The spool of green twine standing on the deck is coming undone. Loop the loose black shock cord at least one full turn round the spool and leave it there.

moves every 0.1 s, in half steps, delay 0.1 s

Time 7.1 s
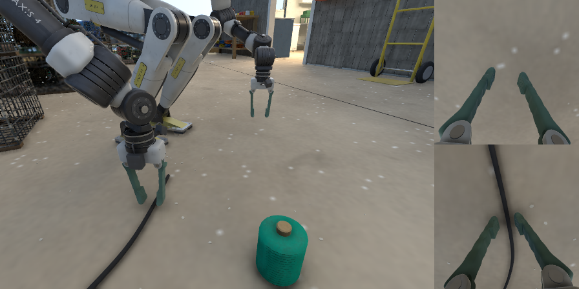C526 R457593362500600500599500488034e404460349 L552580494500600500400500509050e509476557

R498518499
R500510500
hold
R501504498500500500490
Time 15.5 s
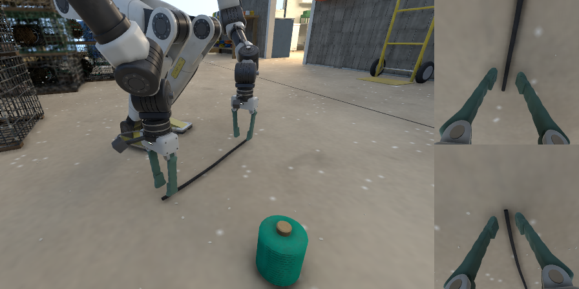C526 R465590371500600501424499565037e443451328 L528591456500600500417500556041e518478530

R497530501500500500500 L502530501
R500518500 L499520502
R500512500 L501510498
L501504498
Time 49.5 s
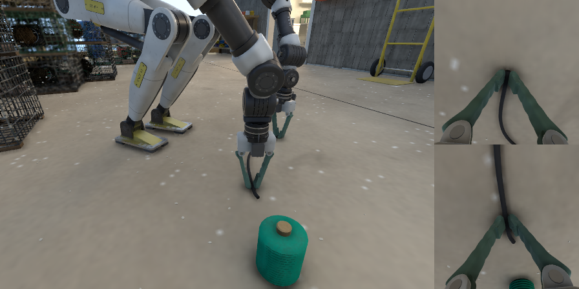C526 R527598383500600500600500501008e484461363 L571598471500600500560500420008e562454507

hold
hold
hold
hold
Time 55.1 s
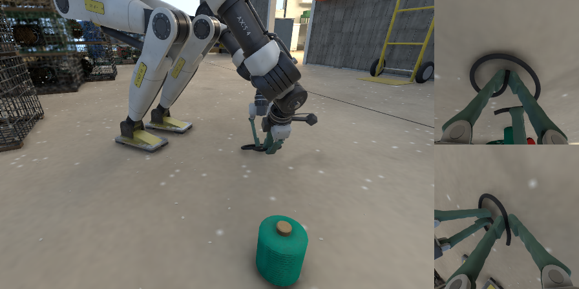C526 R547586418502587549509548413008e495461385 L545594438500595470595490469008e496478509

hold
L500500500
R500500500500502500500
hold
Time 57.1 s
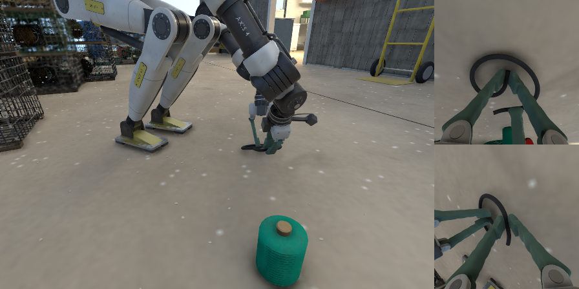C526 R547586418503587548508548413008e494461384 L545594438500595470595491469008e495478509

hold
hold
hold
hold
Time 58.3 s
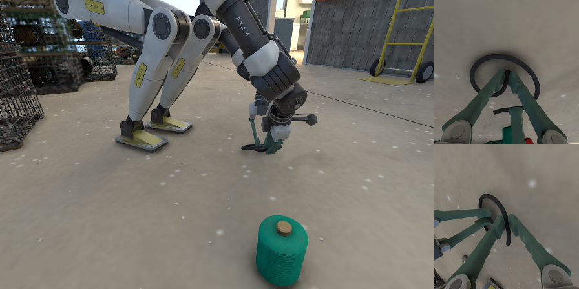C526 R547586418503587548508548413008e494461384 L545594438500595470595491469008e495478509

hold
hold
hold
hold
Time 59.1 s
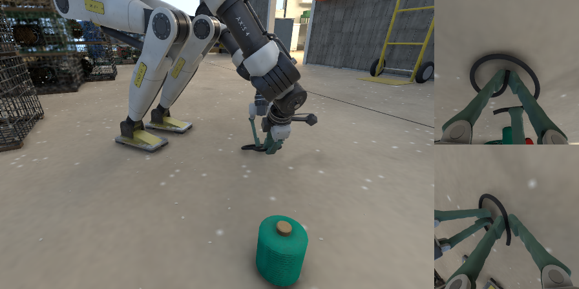C526 R547586418503587548508548413008e494461384 L545594438500595470595491469008e495478509

hold
hold
hold
hold
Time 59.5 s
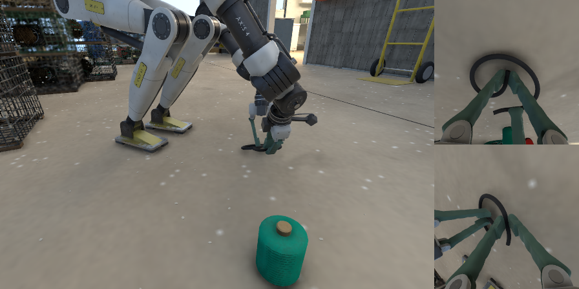C526 R547586418503587548508548413008e494461384 L545594438500595470595491469008e495478509

hold
hold
hold
hold
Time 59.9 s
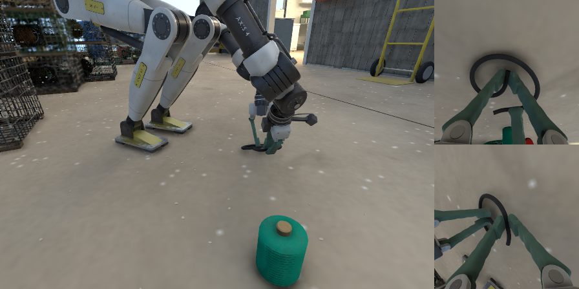C526 R547586418503587548508548413008e494461384 L545594438500595470595491469008e495478509

hold
hold
hold
hold
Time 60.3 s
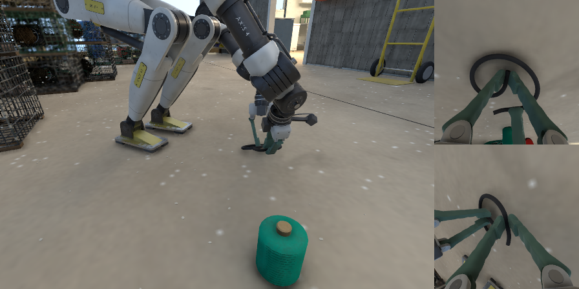C526 R547586418503587548508548413008e494461384 L545594438500595470595491469008e495478509

hold
hold
hold
hold
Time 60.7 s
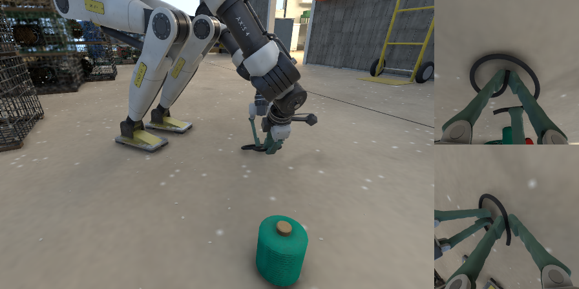C526 R547586418503587548508548413008e494461384 L545594438500595470595491469008e495478509

hold
hold
hold
hold
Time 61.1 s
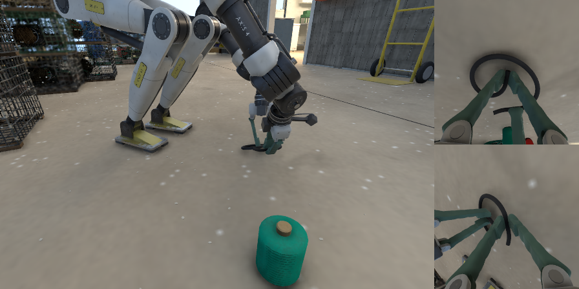C526 R547586418503587548508548413008e494461384 L545594438500595470595491469008e495478509

hold
hold
hold
hold
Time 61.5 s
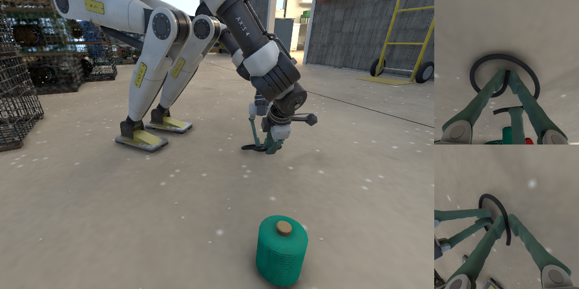C526 R547586418503587548508548413008e494461384 L545594438500595470595491469008e495478509

R508498491499506494500e495502492 L503500492497498501500
R504496493502510494500e485508483 L505498484493496503500e513500499
R497494498506514494500e458524473 L507498481492494505500e520500499
R492492502509516494500 L507500481491494506500e521500497
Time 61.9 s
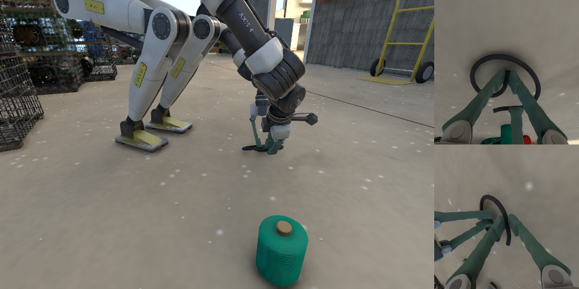C526 R548585417508587548506548412008e493462383 L546594436500595467595491472008e497478508

R493490503508516491500 L507498478488494507500e520498491
R496490500506516487500 L510498478488494507500
R499490497504520479500 L511498476490490512500
R498492499502520475500 L512498477492488516500
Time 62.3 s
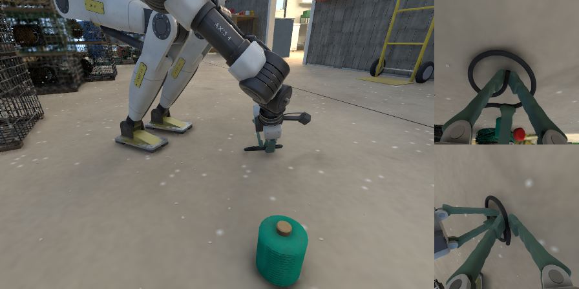C526 R547583417520584551499552414008e476470377 L547594431496592460597494477008e501478507

R496496509495510471500 L510496492499488521500
R496500521486502470500 L503498509507488526500
R492502531481496471500 L500498519510490528500
R492504535481494474500 L498498522513492528500
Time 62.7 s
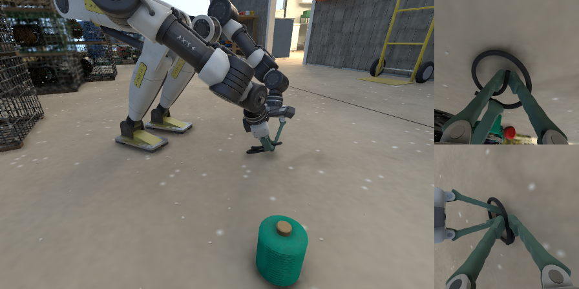C526 R546583420539580545504547412008e455477378 L549593431485590460599510486008e509476502

R497508531485492471500 L497498519511494519500
R499512523491490466500 L495500516510494507500
R501518513497488465500 L492504512510492492500
R501524506503486466500 L491504506507490481500e438516526
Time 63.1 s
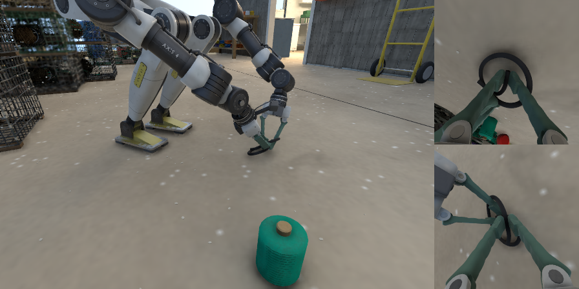C526 R545585426554574541520536409008e446479382 L548593435478591466597521493008e514474500

R503520499505480474500 L493504500509492479500e452512526
R502512494502474482500 L493506496511496486500
R504504483494470491500 L498506484513500499500
R504500476488468497500 L500508481512504508500
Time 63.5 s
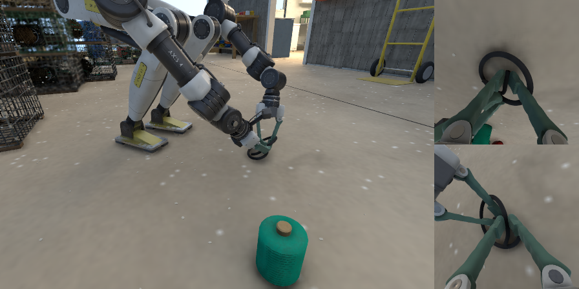C526 R546588426560563549538532413008e454478382 L547594435490595471599510498008e505476503

R503496485482468498500 L503504488507508512500
R502496501477470495500 L506500499500508514500
R499496516472476492500 L509496508494508517500
R498498522472484492500 L513492513489508517500
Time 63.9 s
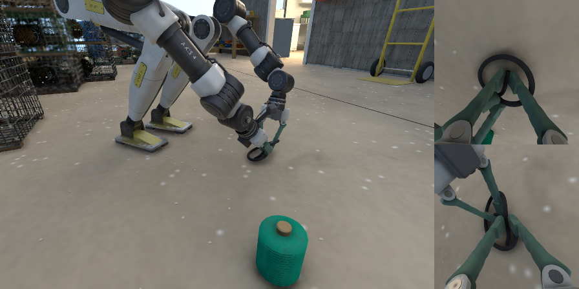C526 R546587423549569553560517422008e460475376 L548595432480595476598519494008e515473496

R494498525475494498500 L516486520492504512500
R489498521481502507500 L520480520503498507500
R487500513485512516500 L521478519516488501500
R487502509488522523500e487506513 L522476514525482497500
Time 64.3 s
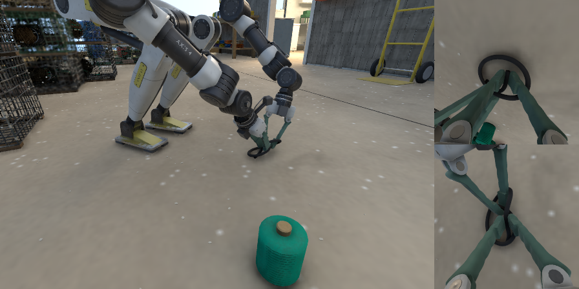C526 R545587428547576544563505423008e454476376 L551592436473593474596526491008e520472498

R490500505490526527500e494506517 L519476515529480495500
R487502506491528525500e493506526 L518478516529484495500
R488504507489530517500 L516484520529494492500
R490508508486532507500 L515488521526506489500
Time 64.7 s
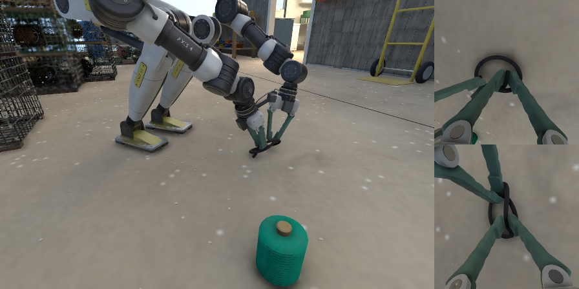C526 R542587430539588528544509411008e452478380 L555587440478597491597523510008e517473497

R490514508480532501500 L509492523521516485500
R491516506475530498500 L508494522515524484500
R491516506473526497500 L506498520510528485500
R493516503474522495500 L504498517506528487500
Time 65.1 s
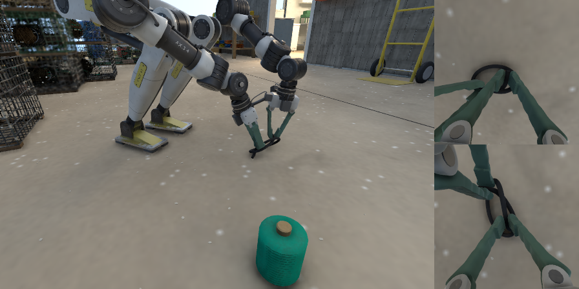C526 R541589432543590507524496403008e449479391 L556585444489599508599512499008e517473498

R496512500479516496500 L501500513505522489500
R497508498485508497500e521498523 L502500508503516492500
R498504496493504500500
hold
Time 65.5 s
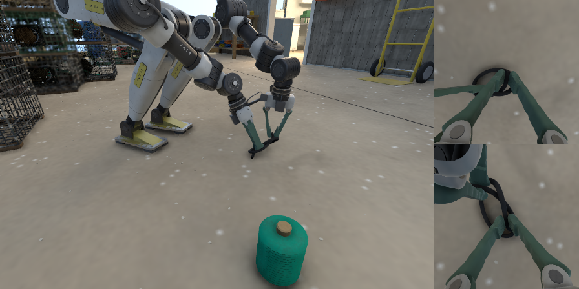C526 R541591432545589492514484402008e453479400 L556585446496599512599505486008e516475502

hold
R498504496500500500516
hold
hold
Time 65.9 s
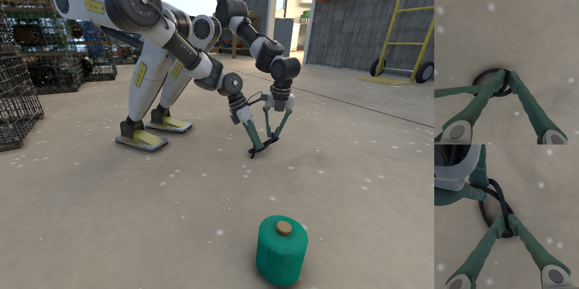C526 R541591432545589491513483402009e453479400 L556585446497599512599505485008e516475503

hold
hold
R499500497 L502502501500506500500
R498496496 L502504501501514498500
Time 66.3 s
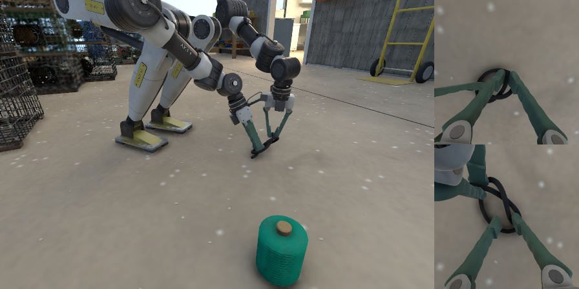C526 R541591432545589491513483402024e453479400 L556585446497599511599505485008e516475503

R497492498 L503508499500522496500
R493490500 L505512496500532496500
R493486503 L504512493500538496500
R493486503e494500484 L503512495502538494500
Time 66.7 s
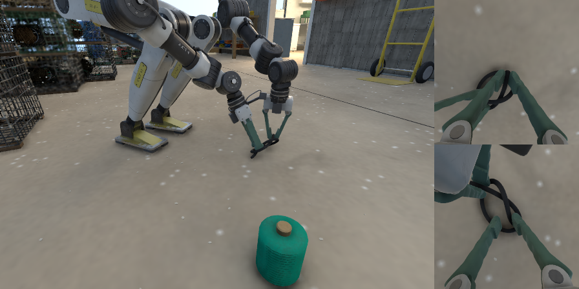C526 R539589432545589491513483402024e451479399 L557587446502599513594503466008e518475503

R494486501e498500482 L502512497502538494500
R494486501 L503512495500540496500
R494484501 L504512493499540494500
R493486500e495500485 L502512494499538494500e516498508
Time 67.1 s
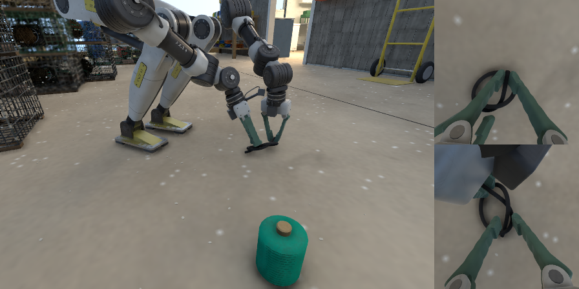C526 R538586433545589491513483402024e450480395 L558590445510599512580499440008e521474503

R494488501e498500484 L500510496499532494500e516498508
R496490502 L504508498499526497518e510500507
R497494501 L504506498498516499500e505500503
L501502498500506500500
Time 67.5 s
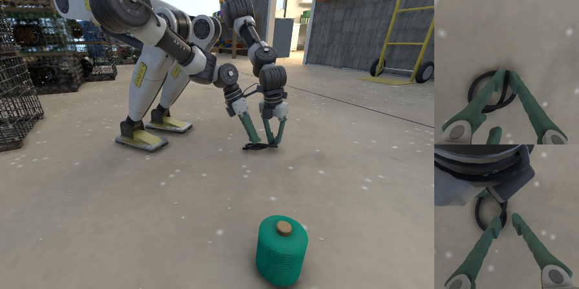C526 R537583433545589491513483402024e449480393 L559592444515598509565497424012e524474505

hold
R500500500500500500504
R497496501 L497496498
R493488503e500500486 L496488495
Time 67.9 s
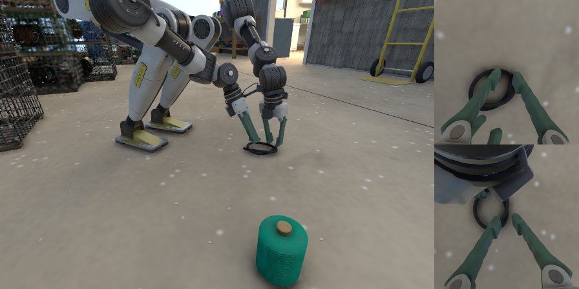C526 R537583433545589491513483402028e449480393 L559592444516598509564497423026e524474504

R493488503e508498477 L497486498
Re519496474
Re523494475
Re526494474
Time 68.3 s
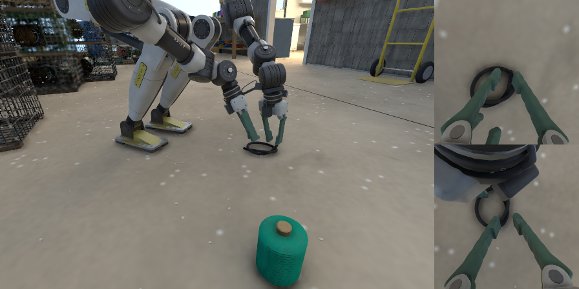C526 R536581433545589491513483402028e450479389 L558590443516598509564497423026e524474506

Re528492475
R496490502500500500511 L500490500
R486470503e499494468 L497468498
R477458495501504506528 L493450507499508502506
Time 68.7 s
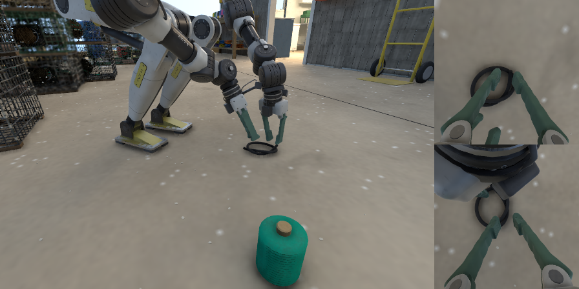C526 R535580434545589491513483402030e455478384 L558588443516598509564497423026e523474507

R480456473502514511500 L494444527498524503500
R480458456505526518518 L499444549498540506515
R483468446508536524500e472500484 L504454564499554509500
R481478440511540526511e473502497 L509466575498562511511
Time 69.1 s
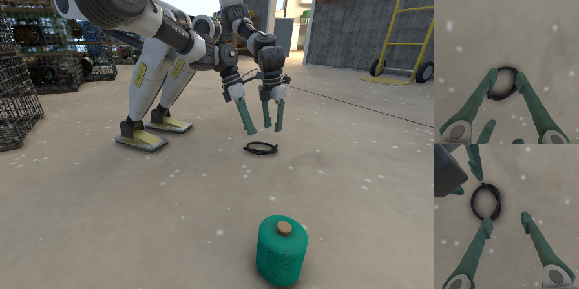C526 R530570428535593489502487401066e450477377 L558576450514599504547497412041e522477522

R493488426511542526500e467506514 L503476573498564511500
R486492444514540523500 L510482569499560509500e504496560
R490494446515538521504 L509486563501556510507e508494543
R491494447516536520500 L511490564502554511500
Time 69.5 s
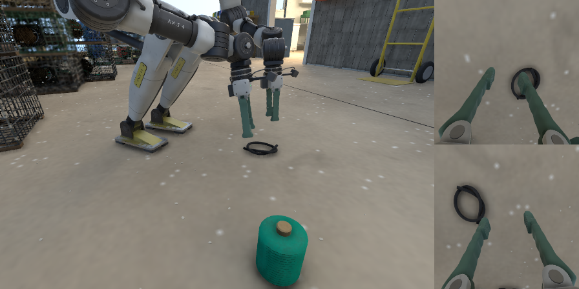C526 R528567415514598490474494404077e443478380 L559571465508600499504499400053e522477538

R494496446515536517500 L509492563503552509500
R496498455513532513500 L509494553505542508500
R497500467508522510500 L504496534503528507500
R499500483504512505500 L502498518502516504500
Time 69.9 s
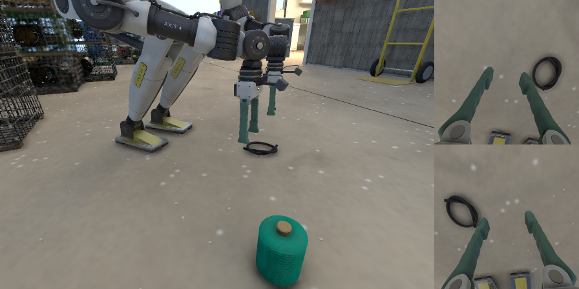C526 R526567405501600500452500412078e439480393 L561569477502600499470500405058e524476546

R502500494500504500503 L500500507502506501503
R501500498498500499503 L500500500502500501503
R501500498498500499503 L501500498500498500503
L501500498500500500500
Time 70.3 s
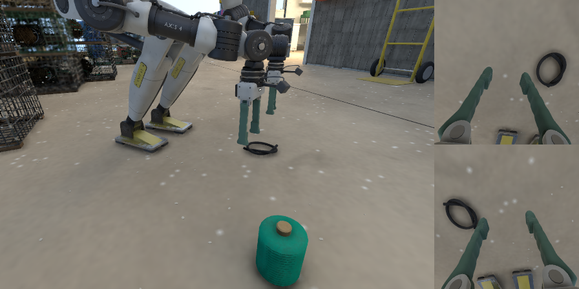C526 R526567403500600500450501414081e440480395 L561569478500600500466500406061e525475546

R501500498500500500500
L500500500
hold
hold
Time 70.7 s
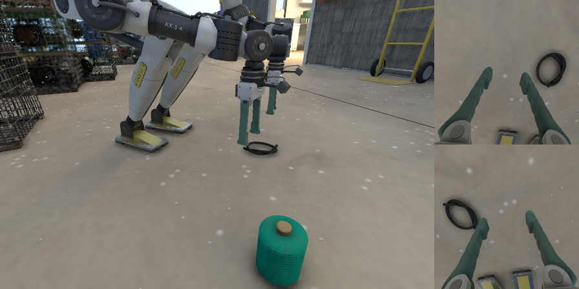C526 R526567403500600500450500414081e440480395 L561569478500600500466500406061e525475546

R501498484
R501496462498500499505
R501496429498500496500
R499496402497500493509
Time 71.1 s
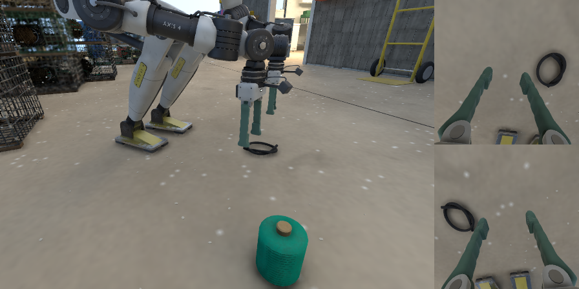C526 R526566398501600500450500414086e440480395 L561569478500600500466500406061e525475546

R500494386497500493500
R502494380496500495505
R504492376494500494500
R501494377494500494506
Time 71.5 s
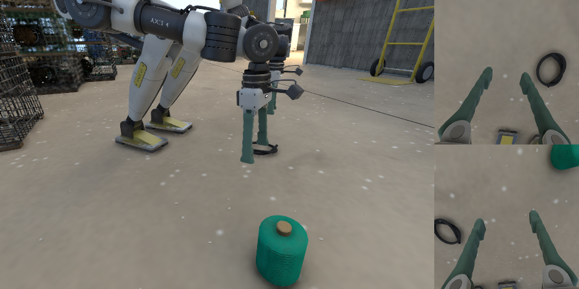C526 R527565373506600498450501414096e438480391 L561569478500600500466500406061e525475546

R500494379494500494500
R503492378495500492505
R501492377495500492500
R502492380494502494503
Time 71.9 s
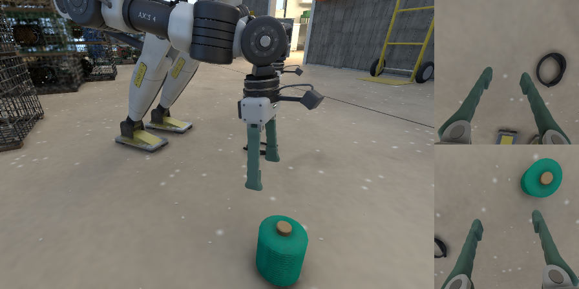C526 R527564347511599495450501413107e441479385 L561569478500600500466500406061e525475546

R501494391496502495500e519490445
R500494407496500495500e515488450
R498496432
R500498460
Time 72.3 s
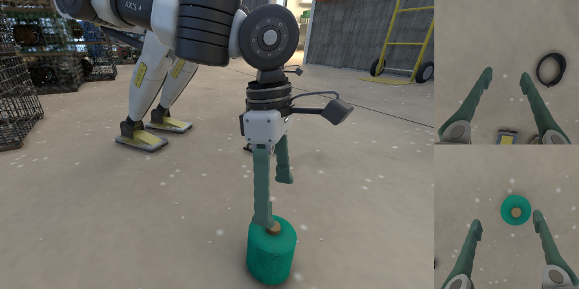C526 R527562325514599492450500414110e445477374 L561569478500600500466500406061e525476546

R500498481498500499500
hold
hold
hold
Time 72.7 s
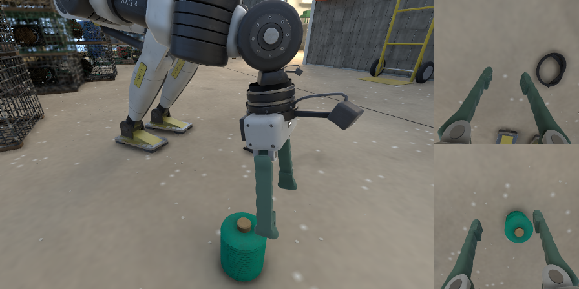C526 R527562321515599492450500414110e446476372 L561569478500600500466500406061e525475546

R482502502
R461502506
R436504511
R424510511
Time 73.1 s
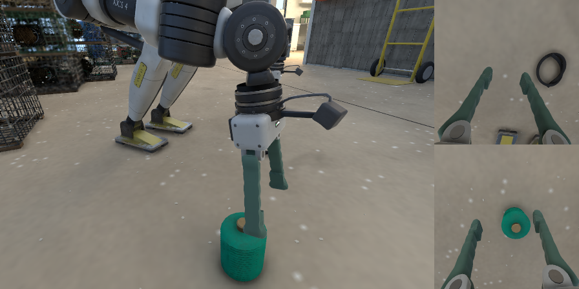C526 R522562322515598491450500414110e443477373 L561569478500600500466500406061e525475546

R439532506
R468554498
R493570496
R507572493
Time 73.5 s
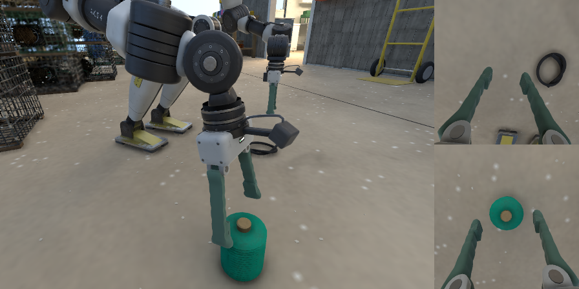C526 R511571323515599492450500414110e434478376 L561569478500600500466500406061e525475546

R509562494
R508544495
R504528498
R503516499
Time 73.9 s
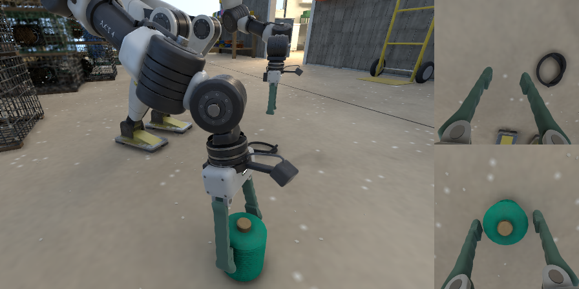C526 R513583321515599492450500414110e439476371 L561569478500600500466500406061e525475546

R502508501
hold
hold
R500500500500500500460
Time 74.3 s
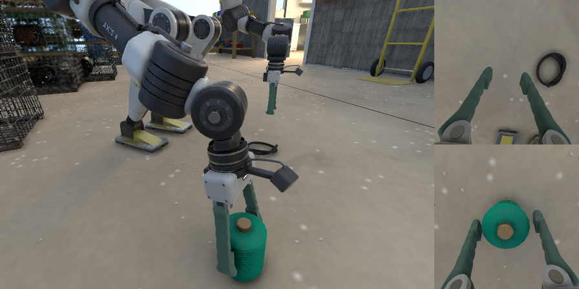C526 R513584321515599491450500414110e440476370 L561569478500600500466500406061e525475546

R500500500500500500460
R500500500500500500460
R500500500500500500464
hold
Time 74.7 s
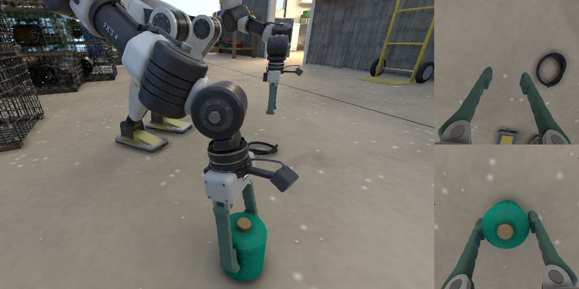C526 R513584321515599491450500414085e440476370 L561569478500600500466500406061e525475546

hold
hold
hold
hold
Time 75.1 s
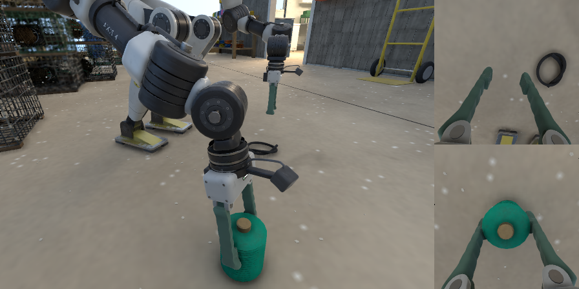C526 R513584322515599491450500414078e440476370 L561569478500600500466500406061e525475546

hold
Re497498491
Re492494478
Re491490470
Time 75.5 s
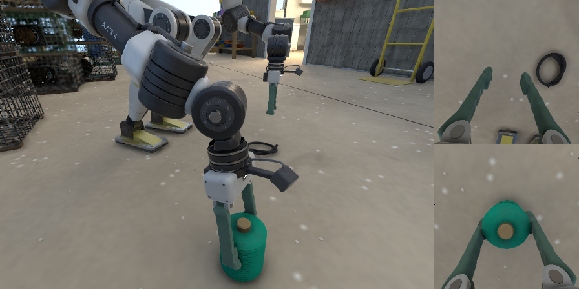C526 R513584321515599491450500414078e440476369 L561569478500600500466500406061e525475546

R501500498e493488467
Re493488467
Re493486467
Re497486467
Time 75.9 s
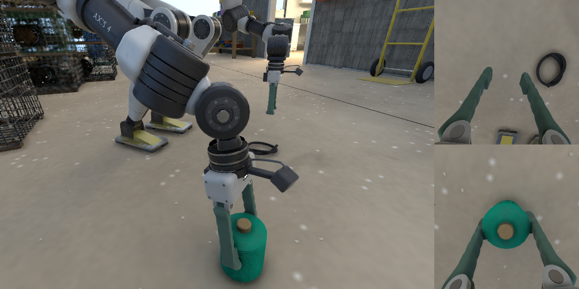C526 R513584321515598491450500414078e438474363 L561569478500600500466500406061e525476546

Re497484467
Re497484467
Re500484467
Re502482468
